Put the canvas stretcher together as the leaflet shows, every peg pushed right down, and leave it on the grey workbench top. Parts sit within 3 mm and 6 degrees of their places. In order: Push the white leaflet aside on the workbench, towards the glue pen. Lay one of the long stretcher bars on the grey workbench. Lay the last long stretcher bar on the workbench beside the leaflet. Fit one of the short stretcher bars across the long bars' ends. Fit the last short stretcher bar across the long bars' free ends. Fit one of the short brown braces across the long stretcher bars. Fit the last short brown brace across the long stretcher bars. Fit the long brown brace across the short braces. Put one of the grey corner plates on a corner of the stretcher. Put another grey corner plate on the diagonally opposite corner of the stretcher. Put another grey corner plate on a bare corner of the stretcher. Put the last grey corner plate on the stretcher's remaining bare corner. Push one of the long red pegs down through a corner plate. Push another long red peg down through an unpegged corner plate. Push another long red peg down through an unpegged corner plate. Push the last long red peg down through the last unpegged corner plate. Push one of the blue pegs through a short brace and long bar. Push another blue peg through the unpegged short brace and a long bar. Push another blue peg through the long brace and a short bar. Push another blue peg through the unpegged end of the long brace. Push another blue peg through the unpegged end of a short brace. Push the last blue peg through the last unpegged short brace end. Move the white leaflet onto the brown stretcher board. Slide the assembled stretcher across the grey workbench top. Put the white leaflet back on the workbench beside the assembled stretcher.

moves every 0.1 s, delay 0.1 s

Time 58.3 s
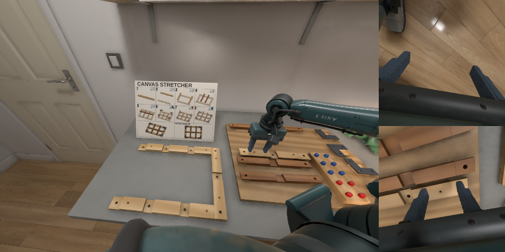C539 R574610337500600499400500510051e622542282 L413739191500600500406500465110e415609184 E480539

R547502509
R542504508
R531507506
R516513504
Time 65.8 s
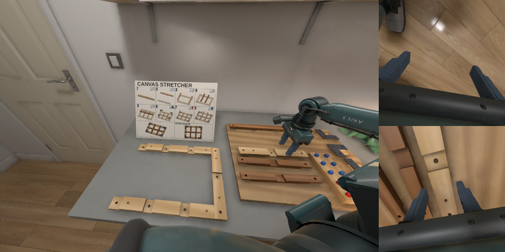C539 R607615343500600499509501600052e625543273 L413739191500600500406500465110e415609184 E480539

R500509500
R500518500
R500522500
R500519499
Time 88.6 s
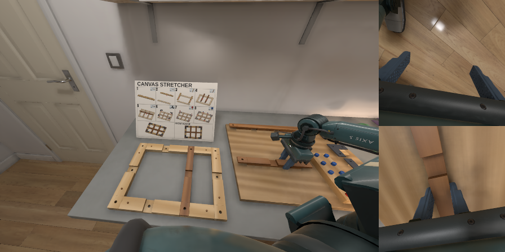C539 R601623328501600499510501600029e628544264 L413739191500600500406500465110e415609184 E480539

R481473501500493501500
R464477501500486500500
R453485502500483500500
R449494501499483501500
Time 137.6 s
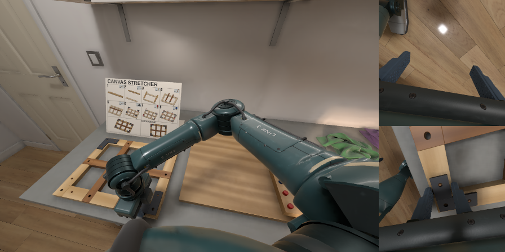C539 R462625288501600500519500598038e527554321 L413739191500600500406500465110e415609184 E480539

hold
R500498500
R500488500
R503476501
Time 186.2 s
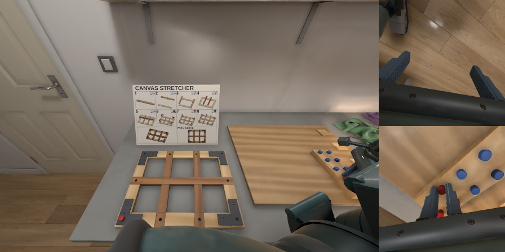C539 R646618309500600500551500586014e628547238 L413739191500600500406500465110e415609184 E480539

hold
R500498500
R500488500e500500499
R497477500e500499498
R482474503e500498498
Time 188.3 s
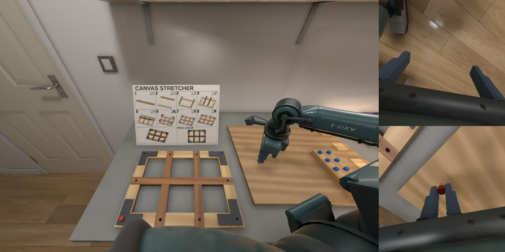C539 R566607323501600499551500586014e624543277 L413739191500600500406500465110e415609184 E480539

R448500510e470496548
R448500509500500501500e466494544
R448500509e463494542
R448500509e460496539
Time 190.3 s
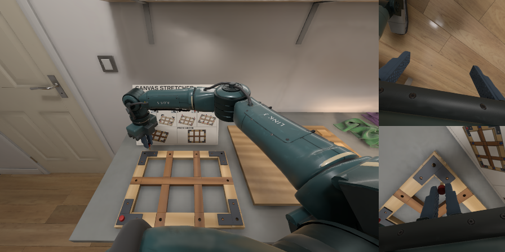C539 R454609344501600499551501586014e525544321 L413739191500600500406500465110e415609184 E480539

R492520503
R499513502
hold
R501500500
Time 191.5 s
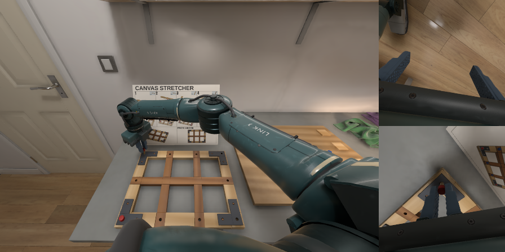C539 R448618345500600499551500586014e517550317 L413739191500600500406500465110e415609184 E480539

R500512500
R500513500
R500509500
hold
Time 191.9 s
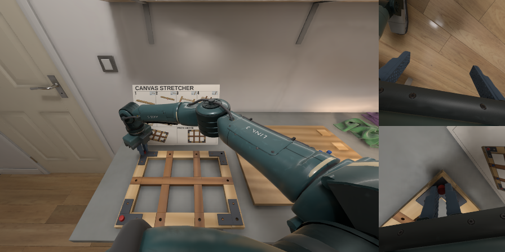C539 R448623345500600499551500586014e516552317 L413739191500600500406500465110e415609184 E480539

hold
R500502500500500500512
hold
hold
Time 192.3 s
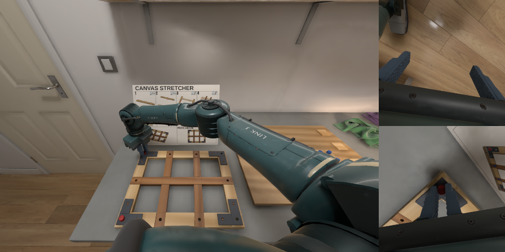C539 R448623345500600499551500586018e516552317 L413739191500600500406500465110e415609184 E480539

hold
R500493501
R500481501
R510472499
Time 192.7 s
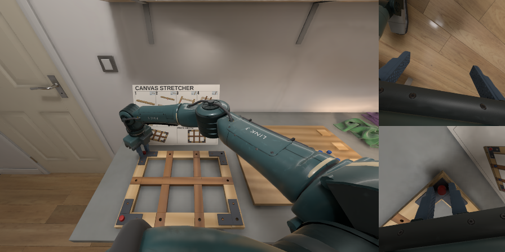C539 R448623345500600499551500586026e516552317 L413739191500600500406500465110e415609184 E480539

R527472497
R542479496
R549488495
R553494495
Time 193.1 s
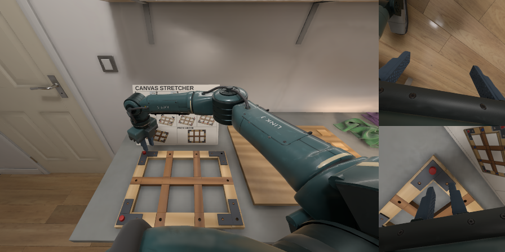C539 R458612344500600500551500586026e529545323 L413739191500600500406500465110e415609184 E480539

R554498495
R554500495
R554501495
R554501495
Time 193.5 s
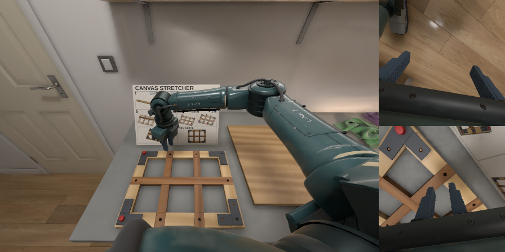C539 R481610342500600500551500586026e553542326 L413739191500600500406500465110e415609184 E480539

R555501494
R554501495e549495488
R554501495
R553500495
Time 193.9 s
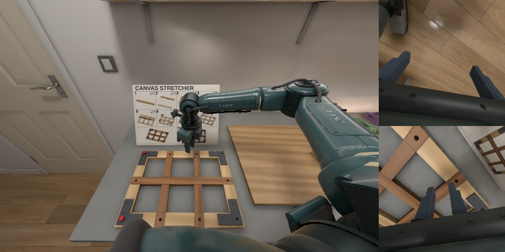C539 R504610339500600500551500586026e576541322 L413739191500600500406500465110e415609184 E480539

R553500495
R553500495
R553500495
R553500495
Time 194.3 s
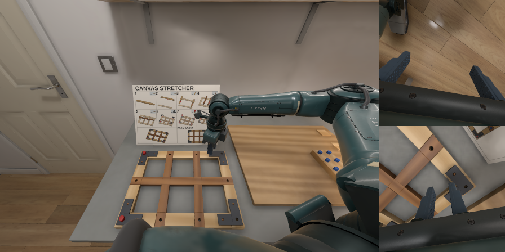C539 R527610337500600500551501586026e596541312 L413739191500600500406500465110e415609184 E480539

R553500495
R552501495
R553501495
R553500495
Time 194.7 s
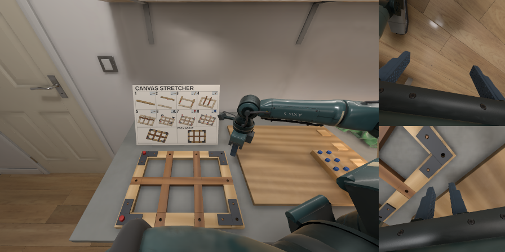C539 R550610334500600499551501586026e613542296 L413739191500600500406500465110e415609184 E480539

R552499495
R553500495
R553500495
R553500495e512503464
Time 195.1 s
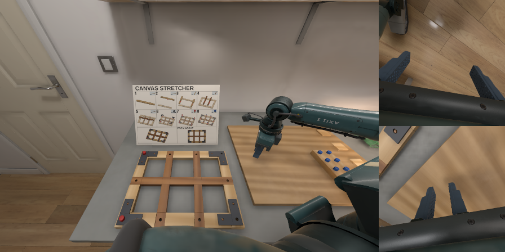C539 R572610332500600499551501586026e623543278 L413739191500600500406500465110e415609184 E480539

R553500495e509504466
R553500495e507505469
R553500495e505503473
R552501495e504501476
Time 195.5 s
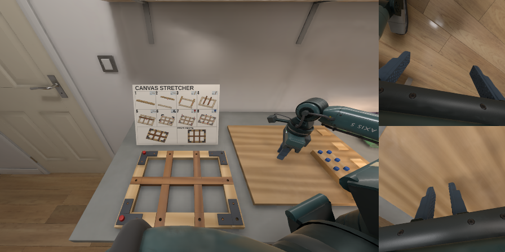C539 R595610330499600499551501586026e628544263 L413739191500600500406500465110e415609184 E480539

R553500495e502502480
R550500495e502501485
R547500496e501501489
R540500496e500502493
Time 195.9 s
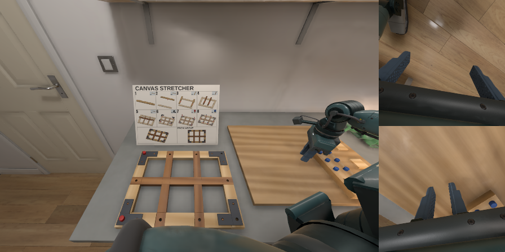C539 R618610328499600499551501586026e629545254 L413739191500600500406500465110e415609184 E480539

R530499498
R518500499
R508501499
hold
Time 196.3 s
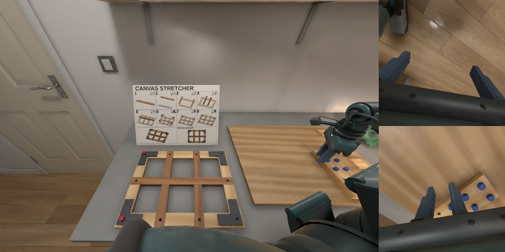C539 R631610326499600499551501586026e629545252 L413739191500600500406500465110e415609184 E480539

R500500500
hold
B496498500
B486494500
B472488500
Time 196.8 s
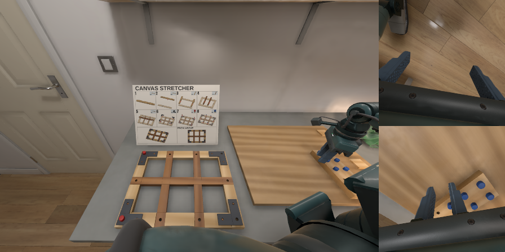C539 R632610326500600499551501586026e629545252 L413739190500600500406500465110e415609184 E480539

R501500498500500500500 B459483499
B451480499
B449479500
B453481500
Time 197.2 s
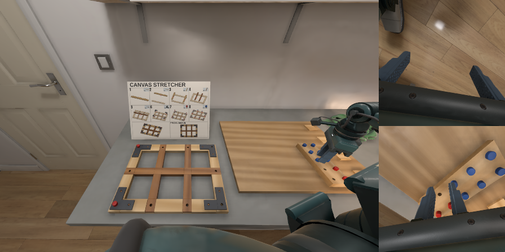C539 R631610326500600499551501586026e629545252 L413739191500600500406500465110e415609184 E480539

B461485500
B474489499
B488495500
hold
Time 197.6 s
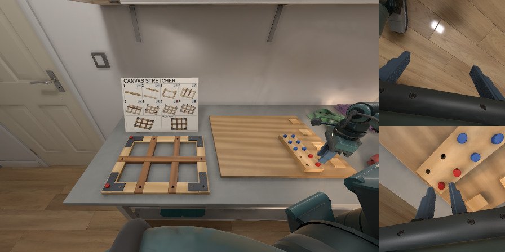C539 R631610326500600500551501586026e629545253 L412739191500600500406500465110e415609185 E480539

hold
hold
hold
hold
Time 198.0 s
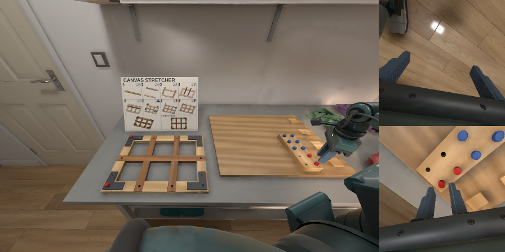C539 R631610326500600499551501586026e629545252 L413739191500600500406500465110e415609184 E480539

hold
R500501499500500500505
R501502498
R501502498
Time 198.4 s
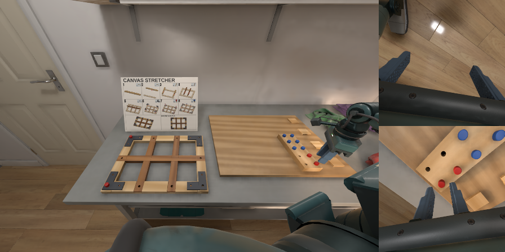C539 R631610326500600499551501586031e629545252 L413739191500600500406500465110e415609184 E480539

hold
hold
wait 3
R500507500
R500514500
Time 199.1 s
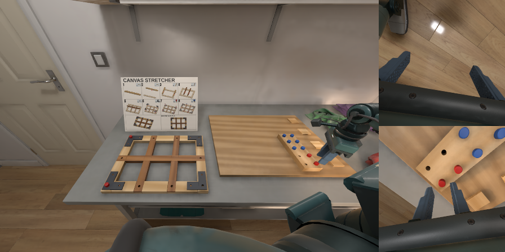C539 R631611326500600499551501586031e629545252 L413739191500600500406500465110e415609184 E480539

R500518500
R500516500
R500509500
R500503500
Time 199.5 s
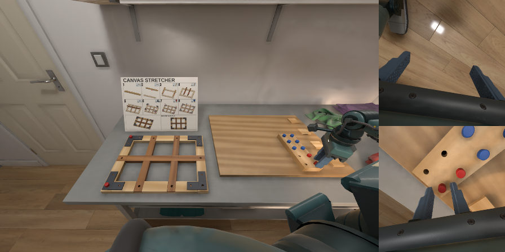C539 R632617325500600499551501586031e629545253 L413739191500600500406500465110e415609184 E480539

hold
hold
R500500500500500500469
hold
hold
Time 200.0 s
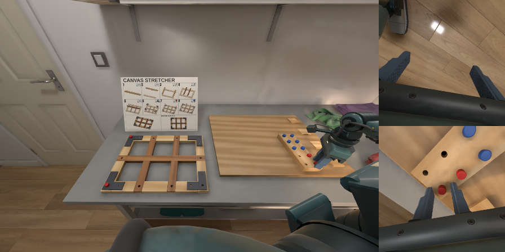C539 R632618325500600499551501586027e629545253 L413739191500600500406500465110e415609184 E480539

hold
hold
hold
R500493500
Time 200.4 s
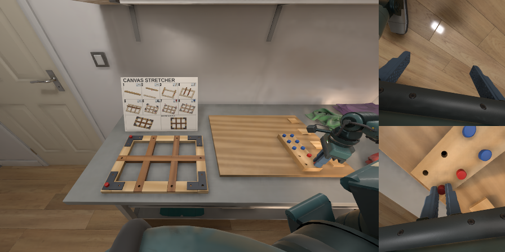C539 R632618325500600499551501586014e629545253 L413739191500600500406500465110e415609184 E480539

R500481500
R489474500
R471476499e500502496
R457484498e500503499
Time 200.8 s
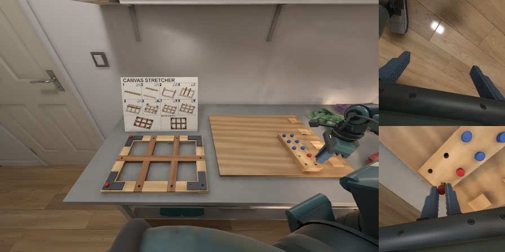C539 R628610326500600499551501586014e629544252 L413739191500600500406500465110e415609184 E480539

R450491498e500501504
R447497498e499499510
R446499498e499499514
R446500499e499498518
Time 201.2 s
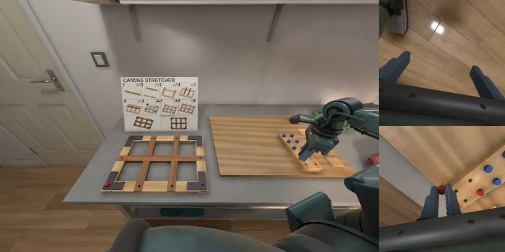C539 R607607325501600499551500586014e629545253 L413739191500600500406500465110e415609184 E480539

R446501499e497498523
R446500498e496498527
R446500498
R446500498
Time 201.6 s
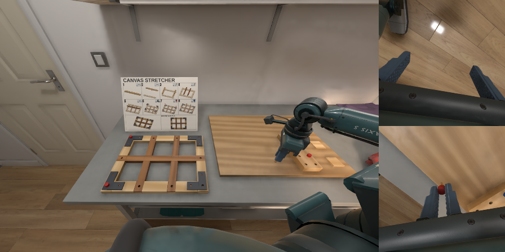C539 R583607324501600499551501586014e628544263 L413739191500600500406500465110e415609184 E480539

R447500499
R447500498
R447500497
R447500495
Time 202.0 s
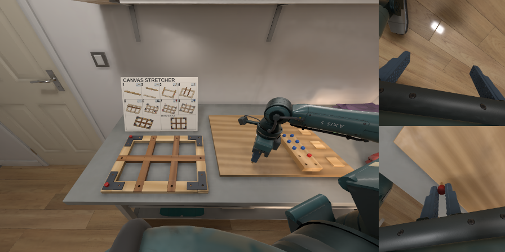C539 R560607323501600499551501586014e623542280 L413739191500600500406500465110e415609184 E480539

R446500492e472496543
R447500488e467494541
R449500485e465495539
R451500480
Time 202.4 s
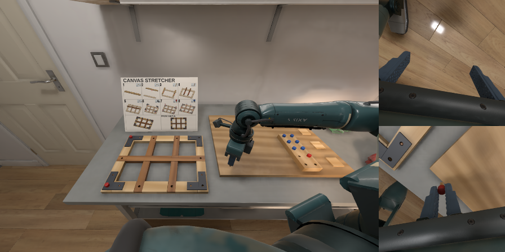C539 R537607319501600499551500586014e611541299 L413739191500600500406500465110e415609185 E480539

R453501475
R457506474
R464513477
R474519483
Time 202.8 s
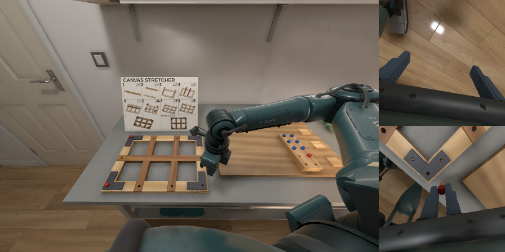C539 R518609309501600499551500586014e594541314 L413739191500600500406500465110e415609184 E480539

R487521493e484508508
R496517498
R500508500
hold
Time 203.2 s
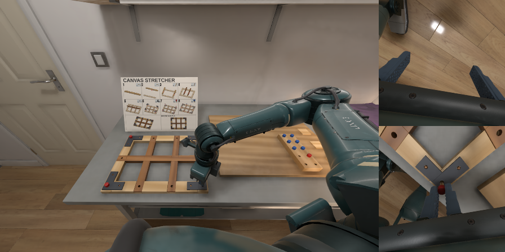C539 R513616306501600499551501586014e585545319 L413739191500600500406500465110e415609184 E480539

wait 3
R500501500
R500503500
R500504500
R500505500
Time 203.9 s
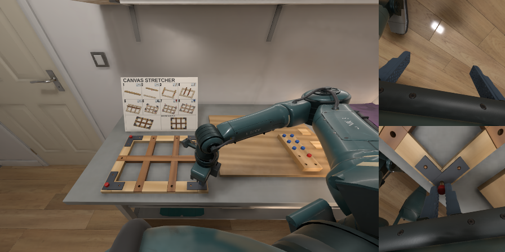C539 R513617306501600499551501586014e585545319 L413739191500600500406500465110e415609185 E480539

R500507500
R500509500
R500512500
R500513500
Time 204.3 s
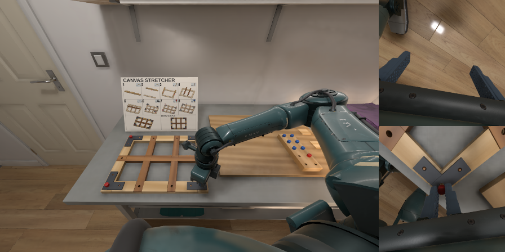C539 R513620306501600499551501586014e585547319 L413739191500600500406500465110e415609185 E480539

R500509500
hold
hold
R500502500500500500512
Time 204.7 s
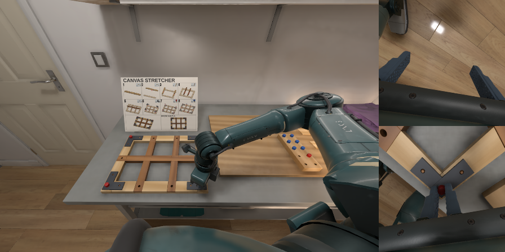C539 R513623306501600499551500586014e584549319 L413739191500600500406500465110e415609185 E480539

hold
hold
hold
R500492500
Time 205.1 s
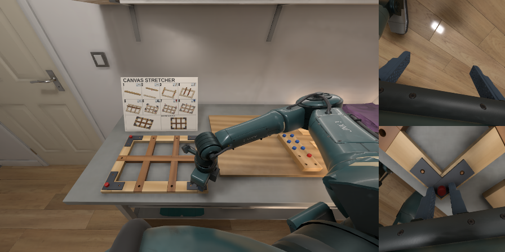C539 R513624306501600499551500586026e584549319 L413739191500600500406500465110e415609184 E480539

R500480500
R508473505
R522471513
R535477519
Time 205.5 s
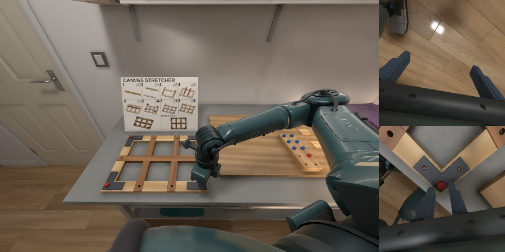C539 R514617307501600499551500586026e587546318 L413739191500600500406500465110e415609184 E480539

R542488523
R546496523
R548499522
R550500518
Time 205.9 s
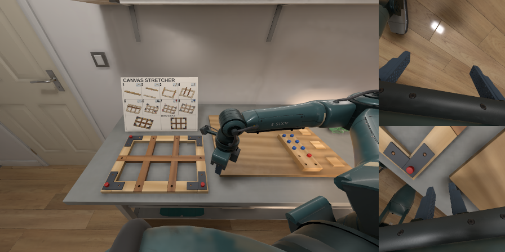C539 R531610316500600499551501586026e604542306 L413739191500600500406500465110e415609184 E480539

R552501514
R552500509
R553500506
R553500503500504499500
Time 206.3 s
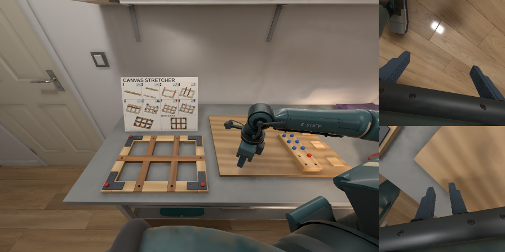C539 R553610322500600499551501586026e619543288 L413739191500600500406500465110e415609184 E480539

R552500501500511499500
R552500500500516500500e514503457
R552500499500517500500e510505459
R553500499500513500500e507505464
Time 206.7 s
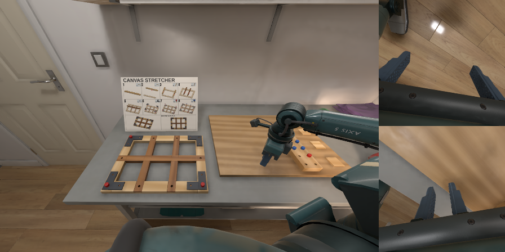C539 R576610323500600499562501578026e627543269 L413739191500600500406500466110e415609184 E480539

R553500500500507499500e506501468
R553501500e503502474
R553500500e502502477
R553500499e501502481
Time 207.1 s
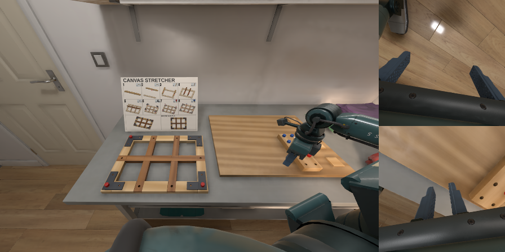C539 R599610322500600499572501570026e629545255 L413739191500600500406500465110e415609185 E480539

R553500499e501501485
R553500500e500501490
R554500500e500500494
R550500500e500500498
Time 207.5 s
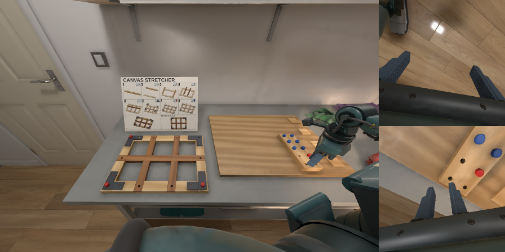C539 R622610322500600499572501570026e629545249 L413739191500600500406500465110e415609184 E480539

R546500500e500500501
R539500500e500500503
R529500500
R517500500
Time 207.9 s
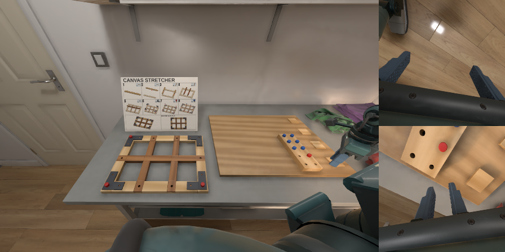C539 R642610322500600499572501570026e629545249 L413739191500600500406500465110e415609184 E480539

R508499500
hold
R500500500
hold
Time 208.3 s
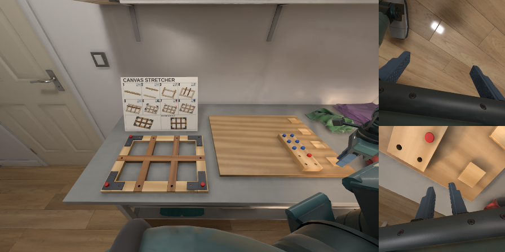C539 R646610322500600499572500570026e629545250 L413739191500600500406500465110e415609184 E480539

B505502500
B516507500
B529514499
B538519499
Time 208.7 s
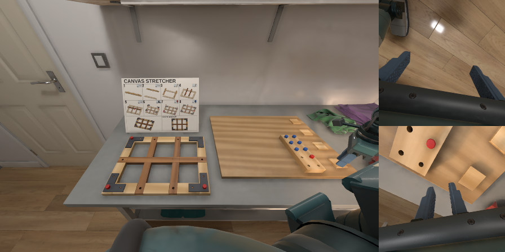C539 R646610322500600500572500570026e630545249 L412739191500600500406500465110e416609183 E480539

B539519499
R500500500 B531515499
B516508500
hold
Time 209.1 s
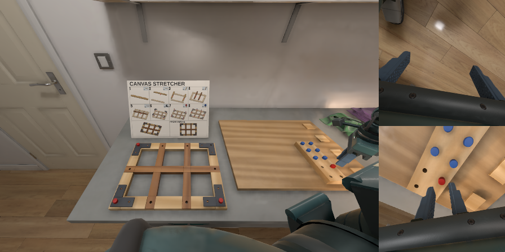C539 R646610321500600499572500570026e631545248 L413739190500600500406500465110e416609183 E480539

hold
hold
hold
hold
